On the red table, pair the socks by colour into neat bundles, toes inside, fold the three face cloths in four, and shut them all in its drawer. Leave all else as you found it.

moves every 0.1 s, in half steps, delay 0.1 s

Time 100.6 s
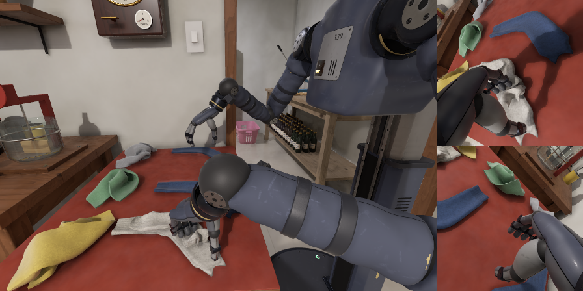C520 R484563430500600500402500480066t515506624i521587625m504587625r488588621l473588610e559549486 L489584333501600499561499421073t515497625i521410625m504409625r487409622l473409608e574546284

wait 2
L500500500
hold
L500504500
L500506500
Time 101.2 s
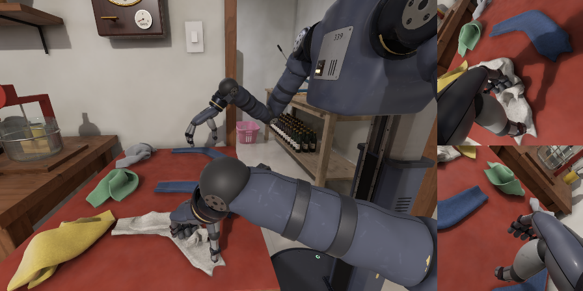C520 R484563430500600500402500480066t515506624i521587625m504587625r488588621l473588610e559549486 L489584333501600499561499421073t515497625i521410625m504409625r487409622l473409608e574546285

L500508500
L500506500
L502508500
Lm500500501
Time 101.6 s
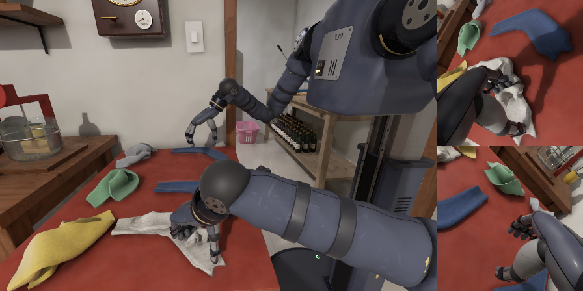C520 R484563431500600500402500480066t515506624i521587625m504587625r488588621l473588610e559549486 L489585333500600500561499421072t515497625i521410625m504410625r487409622l473409608e574546285

hold
hold
L500508498
Lm500499501
hold
Li500499501
L502506500m499499501
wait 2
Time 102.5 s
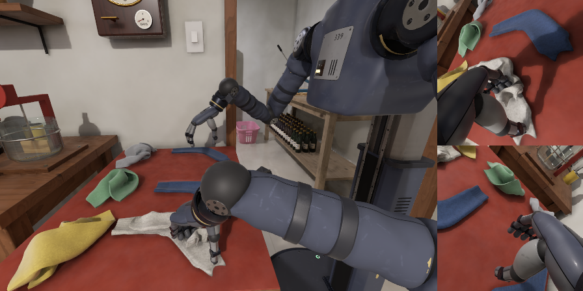C520 R484563430500600500402500480066t515506624i521587625m504587625r488588621l473588610e559549486 L489585334500600500561500421073t515497625i521409626m504410625r487409622l473409608e574546285

Lt500498499i500501499m500501500r500503500l500501500
L500508500m500502500
L498506502t500497500i500502500m500504500r500505500l500502501
L496506502i500501500m500501500r500505500l499502500
L496506502t500494500i500503500m500502500r500505500l499502499
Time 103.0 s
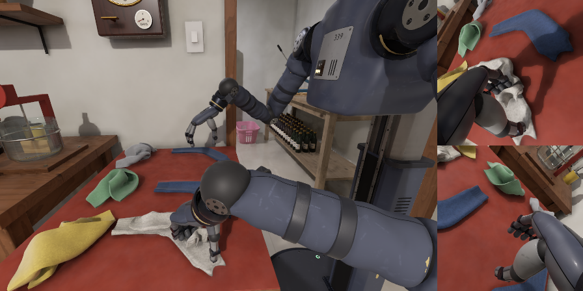C520 R484563431500600500402500480066t515506624i521587625m504587625r488588621l473588610e559549486 L489585334500600500561500421068t515495624i521411626m504412625r487413622l473412610e574546285

L498506502t500497500m500503501r500502500l500500499
L498506504t500496500i500505500m500505501r500503500l500502500
L496506504t500497500i500505500m500505501
Lt500496500i500505500m500505500r500504500l500505500
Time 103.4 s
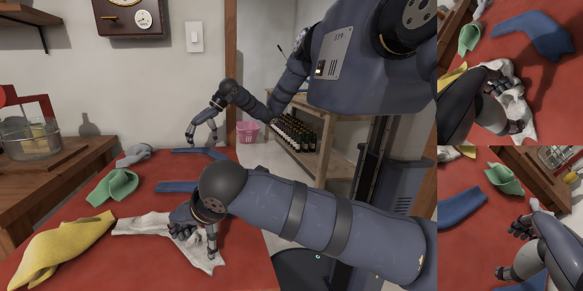C520 R484563431500600500402500480066t515506624i521587625m504587625r488588621l473588610e559549486 L488585335500600500561500421060t515490624i521415625m504416625r487417622l473415609e573547286

L498506502t500496500i500505500m500504500l500503500
L498506502i500502500m500501500r500505500l500504500
L498506502t500498500i500503500m500503500r500503500
L498506502t500498500m500500501r500504500l500504500
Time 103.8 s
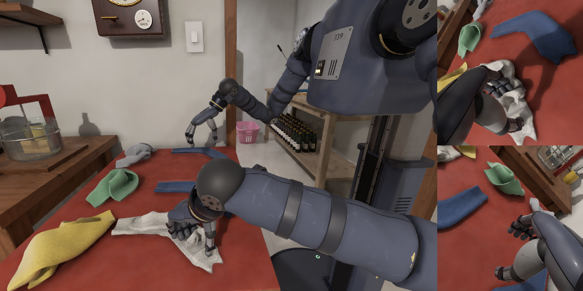C520 R484563431500600500402500480066t515506624i521587625m504587625r488588621l473588610e559549486 L487585336500600500561500421052t515486624i521419625m504420625r487421622l473420609e572547286

L498506504t500492499i500505500m500502500r500503500
L496506504t500495500i500505500m500504501r500505500l500504500
L496506504t500496500i500505500m500504500r500503500
L498506502t500497500i500505500m500504500r500504500l500504500
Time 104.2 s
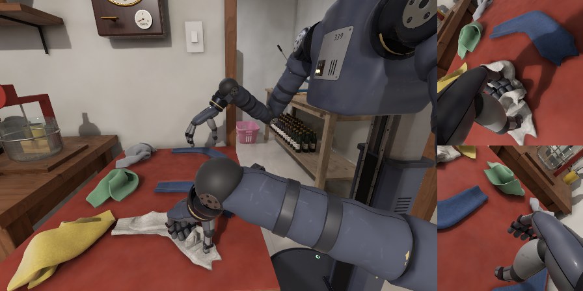C520 R484563431500600500402500480066t515506624i521587625m504587625r488588621l473588610e559549486 L486585337500600500561500421042t515481624i521424625m504425625r487426622l472424609e571547287

L498506502t500496500i500504500m500504500l500503500
L498506502t500496500i500504500m500504501r500504500l500504500
L498506502t500496500i500504500r500503500l500503500
L498506502t500496500i500504500m500504500r500505500l500505500
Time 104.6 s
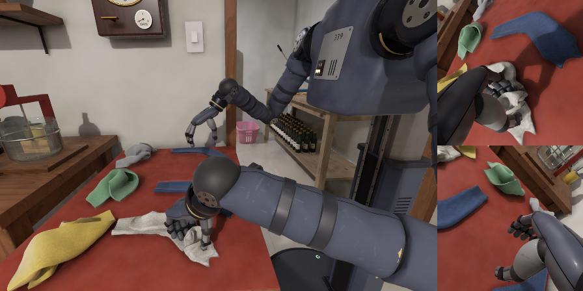C520 R484563431500600500402500480066t515506624i521587625m504587625r488588621l473588610e559549486 L486585338500600500561500421034t515477624i521428625m504429625r487430622l472428609e570548288

L498506502t500496500i500504500m500504500r500503500
L498506502t500496500i500504500m500504500r500504500l500504500
L498506502t500496500i500504500m500504500r500503500l500503500
L498504502t500496500i500504500m500504500r500504500l500504500
